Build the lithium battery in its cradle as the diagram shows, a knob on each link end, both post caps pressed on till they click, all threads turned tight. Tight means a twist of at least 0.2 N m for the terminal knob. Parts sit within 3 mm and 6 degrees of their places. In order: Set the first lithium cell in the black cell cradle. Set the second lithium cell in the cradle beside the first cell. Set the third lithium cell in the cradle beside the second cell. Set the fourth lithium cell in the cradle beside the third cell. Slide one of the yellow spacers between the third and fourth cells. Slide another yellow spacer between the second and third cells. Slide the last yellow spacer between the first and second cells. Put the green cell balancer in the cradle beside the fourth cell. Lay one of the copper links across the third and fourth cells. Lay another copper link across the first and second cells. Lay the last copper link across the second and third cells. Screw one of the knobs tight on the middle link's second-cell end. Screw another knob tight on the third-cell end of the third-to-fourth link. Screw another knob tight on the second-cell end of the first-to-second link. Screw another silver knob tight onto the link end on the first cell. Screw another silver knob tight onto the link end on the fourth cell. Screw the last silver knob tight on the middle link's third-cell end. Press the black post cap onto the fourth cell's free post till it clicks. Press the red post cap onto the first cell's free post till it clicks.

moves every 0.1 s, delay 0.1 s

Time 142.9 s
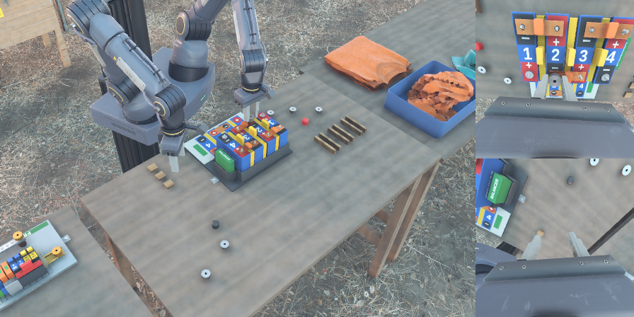C546 R456751492501600500483500401057e402653534 L511767559500600500414500449026e499664623

L500500502500557499500
L500500502500558500500
L500500502500558500500e519511507
L500500502500559499500
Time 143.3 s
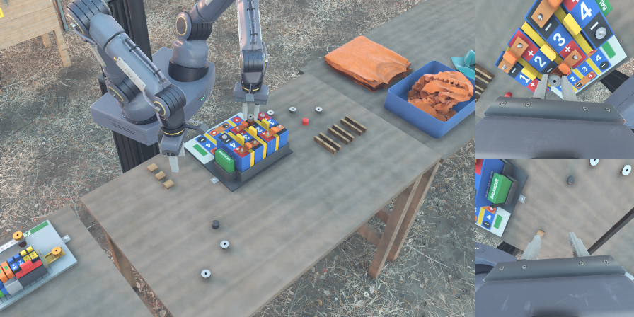C546 R456751492501600500483500401057e402653534 L511767559500600499404500529026e505667626

L500500502500558499500
L500500502500557499500
L500500502500557499500
L500500502500559499500
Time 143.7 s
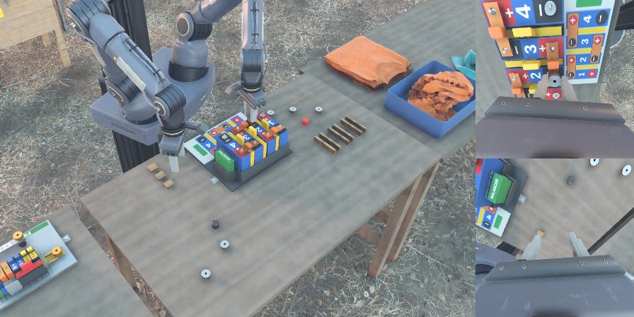C546 R456751492501600500483500401057e402653534 L511767560500600500457500590026e512671629

L500500501500558500500
L500500501500558500500
L500500501500558499500
L500500501500556499500e514515504
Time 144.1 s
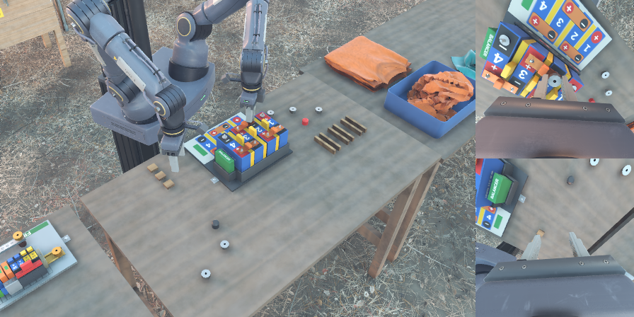C546 R456751492501600500483500401057e402653534 L511767560500600500539500592026e518676631

L500500501500546500500
L501500501500533500510
L500500501500518500506
hold
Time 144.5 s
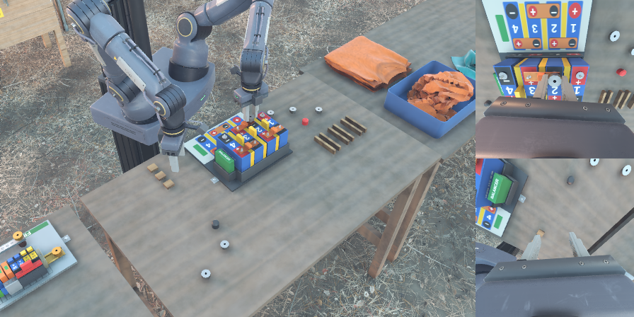C546 R456751492501600500483500401057e402653534 L511767560500600500584500554026e522681632

hold
hold
hold
hold
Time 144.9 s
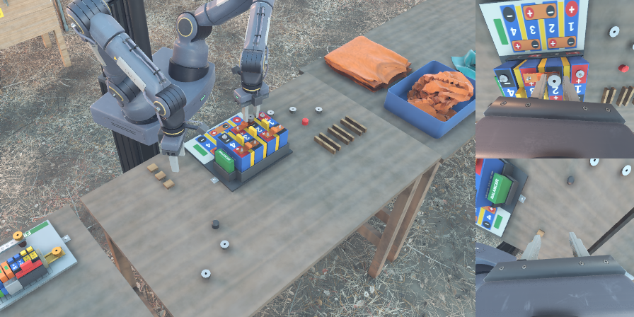C546 R456751492501600500483500401057e402653534 L511767560500600500585500552032e523681632

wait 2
L500499501500492500500
L500499501500482500500
L499499501500466500500
L499500501500453500500
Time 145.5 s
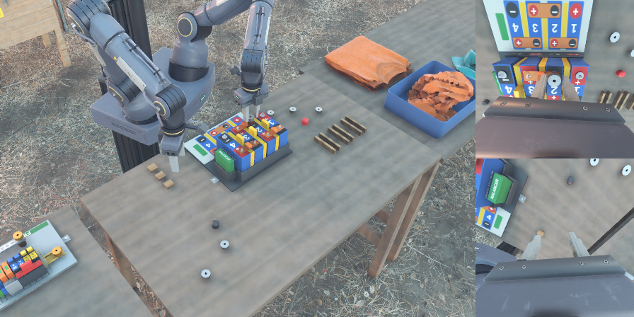C546 R456751492501600500483500401057e402653534 L511767560500600500578500562032e522680632

L499500501500446500500
L500499501500444500500
L499499501500444500500
L499499501500443500500
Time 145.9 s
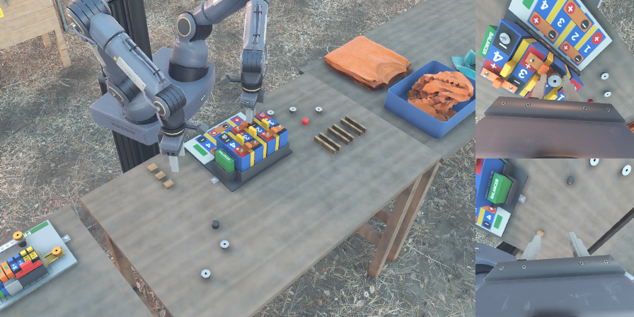C546 R456751492501600500483500401057e402653534 L511767560500600500517500599032e517675630

L499499501500444500500
L500499501500444500500e489491495
L500499501500444500500
L500500502500444500500
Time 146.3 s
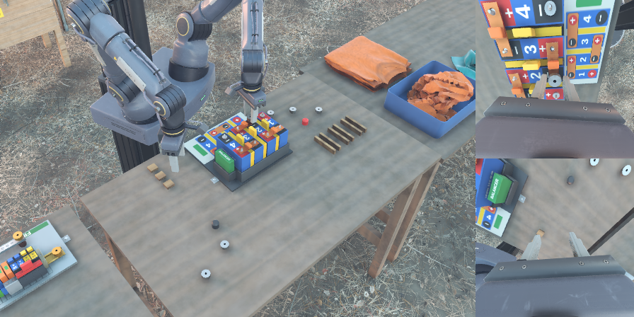C546 R456751492501600500483500401057e402653534 L511767559500600500439500580032e511670628

L499500501500443500500
L499499501500443500500
L500499501500443500500
L500499502500444500500
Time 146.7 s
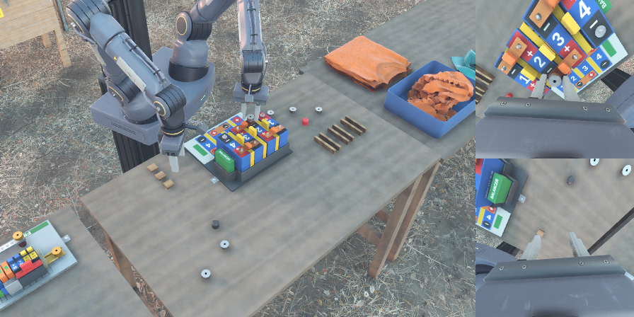C546 R456751492501600500483500401057e402653534 L511767559500600500401500510032e505667626

L499499501500444500500
L499499501500444500500
L500499501500445500500
L500499501500443500500
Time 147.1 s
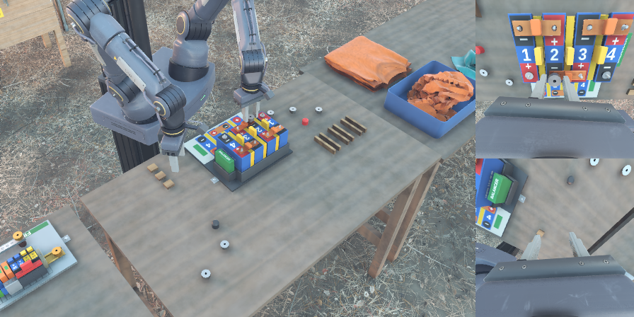C546 R456751492501600500483500401057e402653534 L511767559500600500424500436032e498663623

L500500502500444500500
L499500502500444500500e486497493
L499500501500444500500
L499499501500444500500
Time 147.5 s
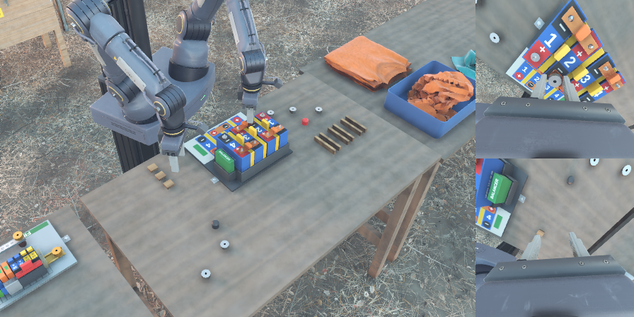C546 R456751492501600500483500401057e402653534 L511767560500600500496500400032e492661619

L500499501499444499500
L500499501499446499500
L499500502500455500500
L500500502500466501500
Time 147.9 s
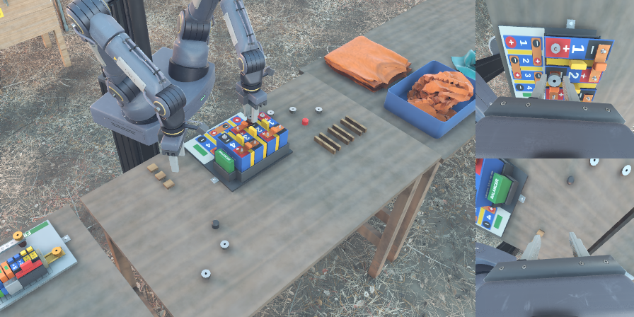C546 R456751492501600500483500401057e402653534 L511767559501600500575499433032e483660615

L500499502500482500500
L500499501500494500500
hold
L500500501500500500468
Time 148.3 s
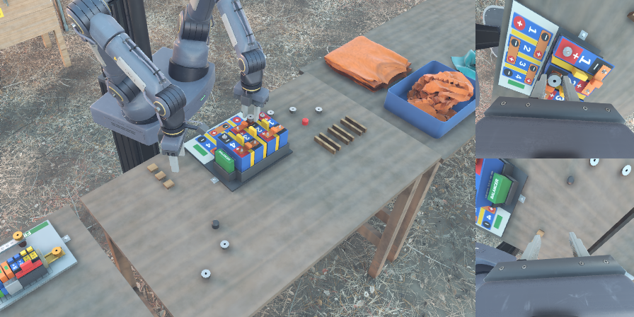C546 R456751492501600500483500401057e402653534 L511767559500600500588500453032e481660614

hold
hold
L499499502
hold
hold
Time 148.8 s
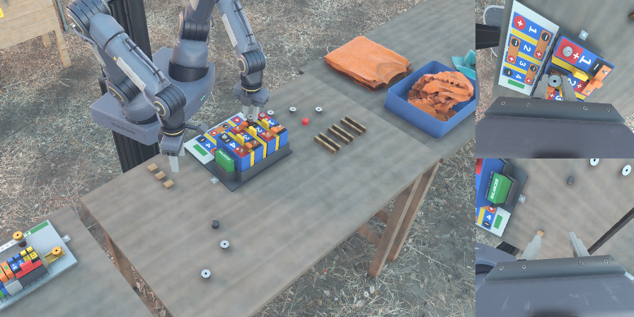C546 R456751492501600500483500401057e402653534 L511767559500600500588500452025e481660614

hold
hold
L500499502500524500500
L500499502500547500500
L500499501500558500500
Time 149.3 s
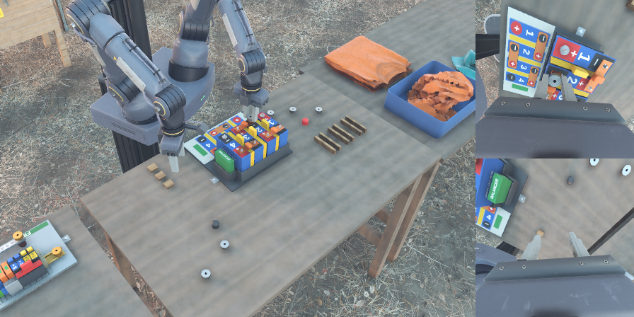C546 R455751492501600500483500401057e402653534 L511767559500600500575500434024e482660614

L500499501500557500500
L500499501500557500500
L500499501500558500500
L500499501500559500500
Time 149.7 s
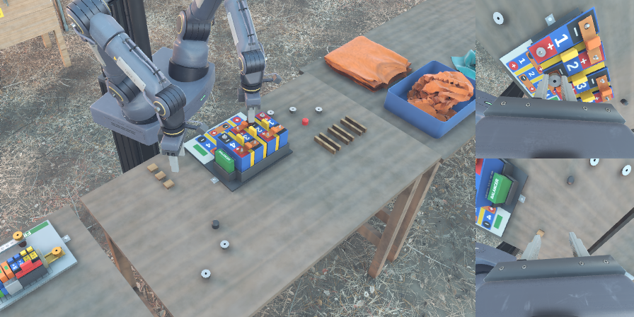C546 R456751492501600500483500401057e402653534 L511767559500600500492500400024e492661619

L500499501500559500500
L500499501500558500500
L500499501500556500500
L500499501500558500500
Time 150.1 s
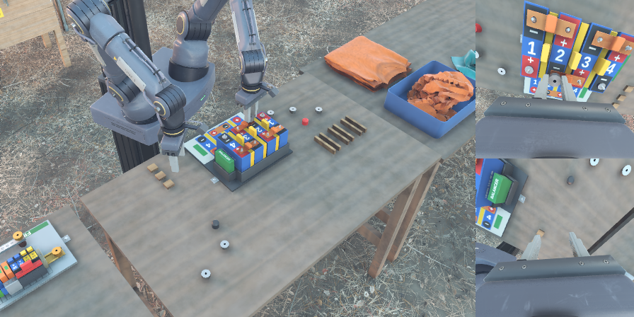C546 R456751492501600500483500401057e402653534 L511767559500600500428500431024e497663622

L500499501500559500500e519509509
L500499501500558500500
L500499501500558500500
L500499501500557500500
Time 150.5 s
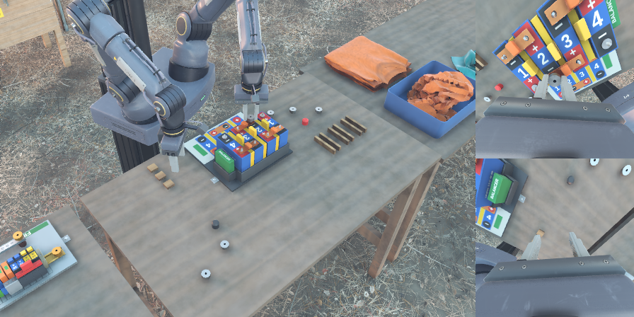C546 R456751492501600500483500401057e402653534 L511767559500600500402500519024e506667626

L500499501500557500500
L500499501500558500500
L500498501500559500500
L500498501500559500500
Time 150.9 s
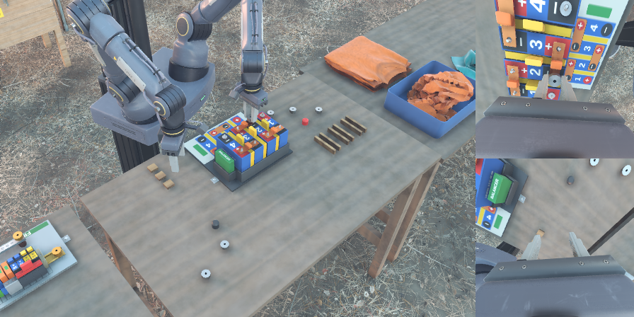C546 R456751492501600500483500401057e402653534 L511767559500600500439500579024e511670628

L500498501500559500500
L500498501499558499500
L499499501499558499500
L499498501500559500500e516515505
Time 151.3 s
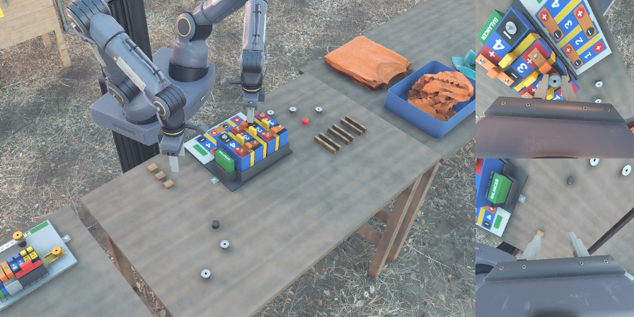C546 R456751492501600500483500401057e402653534 L511767559500600500518500598024e516675630

L500498501500556500500
L500498501500547500500
L499498501500534500510
L499498501500518500508
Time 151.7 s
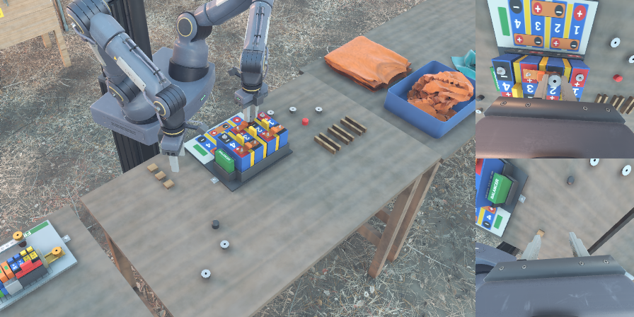C546 R456751492501600500483500401057e402653534 L511767559500600500579500561024e522680632

hold
hold
L500498501500500500500
hold
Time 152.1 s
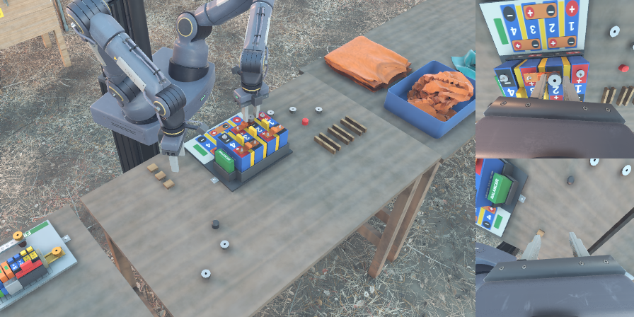C546 R456751492501600500483500401057e402653534 L511767559500600500585500552032e523681632

hold
L499500502
hold
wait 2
L499499501500477500500
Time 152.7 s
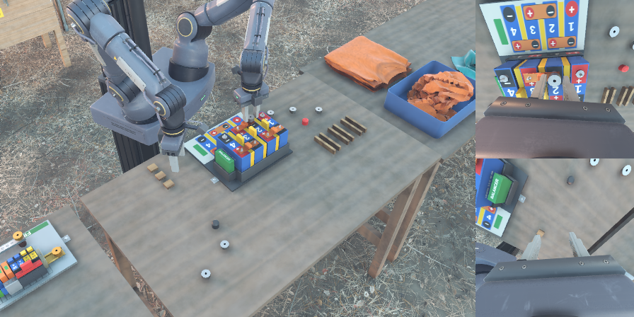C546 R456751492501600500483500401057e402653534 L511767560500600500585500552032e523681632

L499499501500453500500
L500499501499442500500
L500500501500442500500
L500499501500442500500
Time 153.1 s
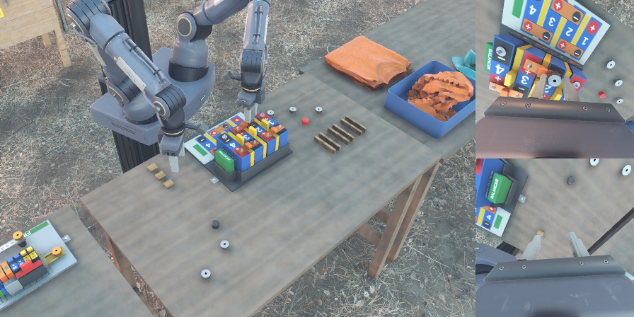C546 R456751492501600500483500401057e402653534 L511767560500600500528500596032e518676631

L499499501500442500500
L499499502500442500500e488490496
L499500501500442500500
L500499501500442500500
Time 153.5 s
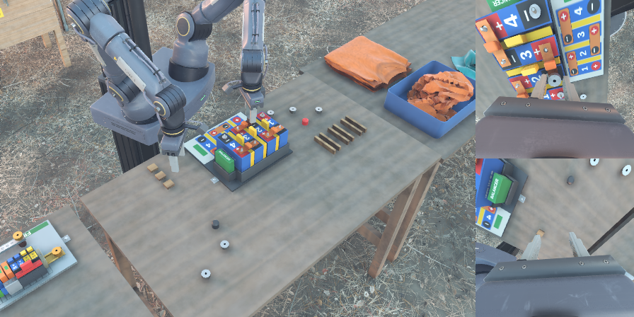C546 R456751492501600500483500401057e402653534 L511767560500600500457500590032e514672629

L500499501500442500500
L499499501500443500500
L499499501500442500500
L500499501500442500500
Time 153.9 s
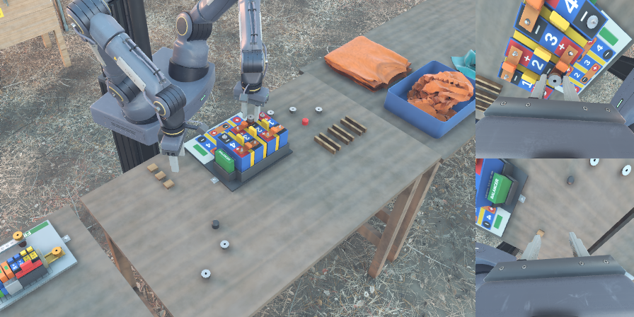C546 R456751492501600500483500401057e402653534 L511767559500600500404500528032e508668627

L500500501500443500500
L499500502500443500500
L499499501500442500500
L499499501500442500500
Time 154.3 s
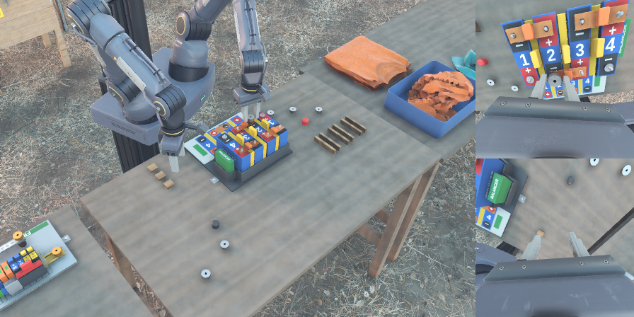C546 R456751492501600500483500401057e402653534 L511767559500600500421500439032e499664623

L500499501499442500500
L500499502499441500500e486495494
L500499502500442500500
L500499501500443500500
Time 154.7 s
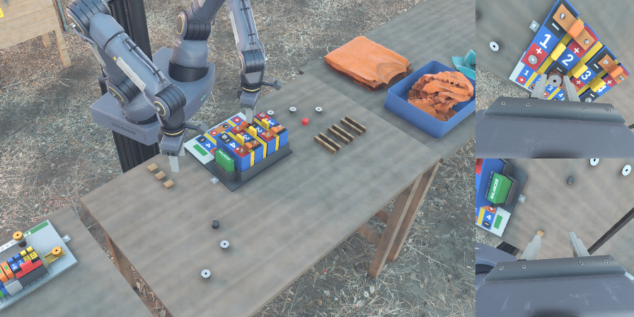C546 R456751492501600500483500401057e402653534 L511767560500600500483500401032e494662621

L499499501500443500500
L499500501500443500500
L499500502500444500500
L500499501500454500500
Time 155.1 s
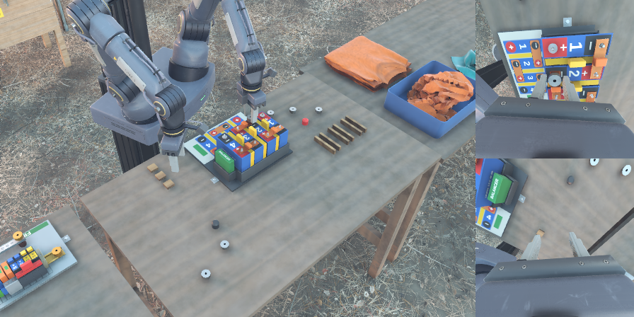C546 R456751492501600500483500401057e402653534 L511767559500600500561500421032e486660617

L500499501500467500500
L500499501499482500500
hold
L499500502500499500500
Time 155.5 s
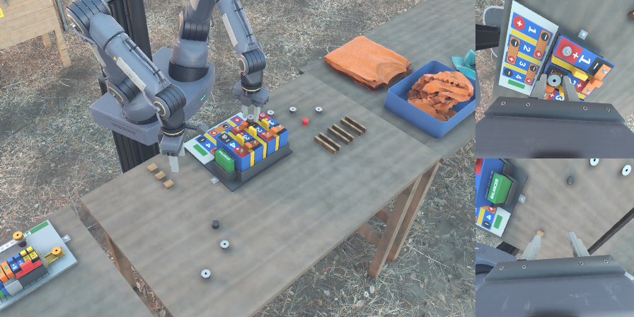C546 R456751492501600500483500401057e402653534 L511767559500600500588500452032e482660614

L499500502500500500468
hold
hold
hold
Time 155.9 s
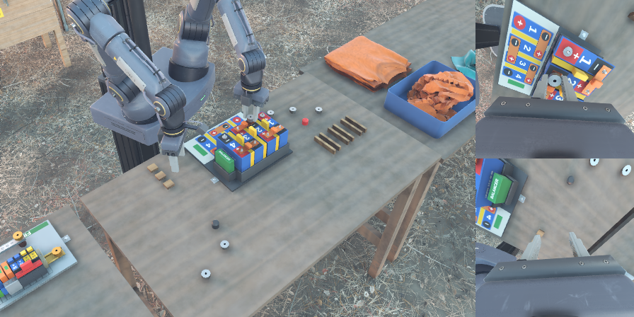C546 R456751492501600500483500401057e402653534 L511767559500600500588500453026e481660614

hold
hold
L500499501500524500500
L500499501500547500500
L500499501500557500500
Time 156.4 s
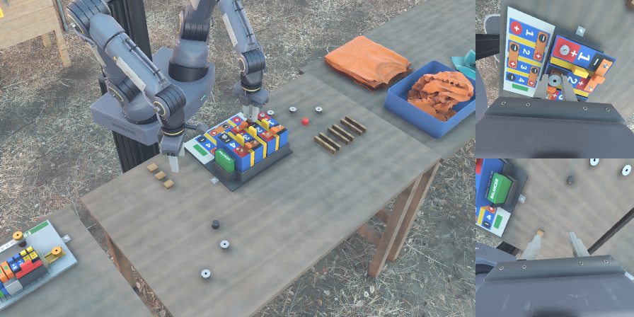C546 R456751492501600500483500401057e402653534 L511767559500600500575500434026e483660615

L500499501500558499500
L500499501500559499500
L500499501500557500500
L500499501500557500500
